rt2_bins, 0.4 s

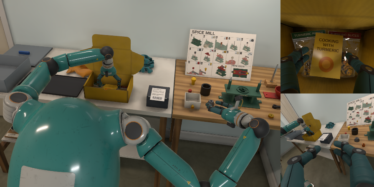R 282 -542 1026, 80 55 -26, 49 -83 -27, 33, tips 0 -26 145, 12 25 147, -12 25 147. L 613 1 850, 19 3 -98, 0 -100 -3, 96, tips 0 57 146, 12 -56 147, -12 -56 147. Base. Camera -647 -346 1702, 81 11 -57, 15 -99 3

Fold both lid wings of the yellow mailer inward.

0 164 144 116 123 123 158 187 128 128 128 128 128 128 128 128 128 124 131 169 129 127 124 98 128 117 128 128 138 128 128 137 128 128 128 128
